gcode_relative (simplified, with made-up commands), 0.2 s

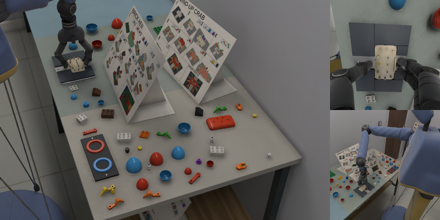R 539 68 833, 1 -1 -100, 90 -44 1, 65, tips 0 -44 177, 15 42 178, -15 43 178. Base. Camera -406 -1341 1999, 55 51 -66, 68 -73 1

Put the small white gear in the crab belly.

G91 G1 X0.3 Y-0.1 Z1.9 A0.0 B0.0 C0.0 S66.0
